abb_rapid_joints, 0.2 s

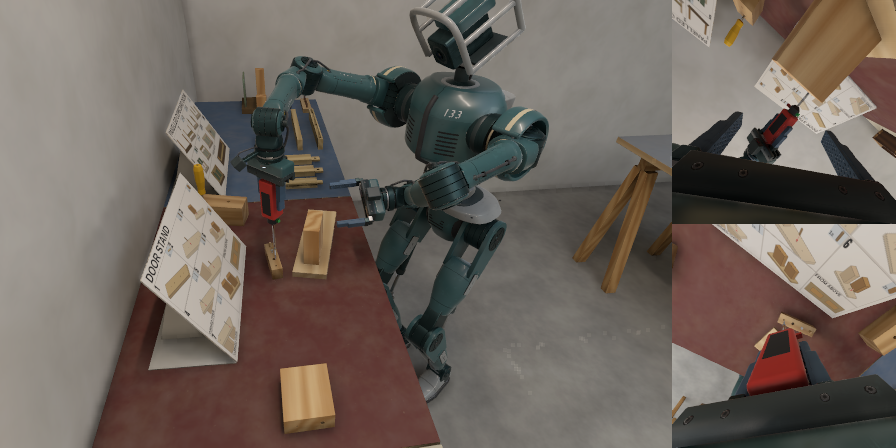R joints 109 15 -110 62 -67 85 -153, 573 -99 248, 1 -1 -100, 29 -96 1, 43. L joints 93 5 -132 128 -18 -99 -29, 398 -55 197, 88 -47 -5, 40 80 -44, 110. Torso joints 387. Base. Camera 1023 692 822, -52 -63 -58, -78 62 3
T_ROB_R: MoveAbsJ [108.7,14.6,-110.5,62.2,-67.5,85.5,-153.3], vmax, fine, tool0;
T_ROB_R: g_MoveTo 42.9;
T_ROB_L: MoveAbsJ [92.5,4.9,-132.3,128.2,-17.5,-98.6,-28.9], vmax, fine, tool0;
T_ROB_L: g_MoveTo 109.9;
Set_torso [387.1];
Set_base [0.0,0.0,0.0];

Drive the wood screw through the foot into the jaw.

T_ROB_R: MoveAbsJ [109.6,14.3,-112.1,62.3,-66.0,84.8,-153.6], vmax, fine, tool0;
T_ROB_R: g_MoveTo 34.0;
T_ROB_L: MoveAbsJ [91.3,8.5,-135.5,127.3,-28.0,-92.4,-40.4], vmax, fine, tool0;
Set_base [0.0,0.1,0.0];
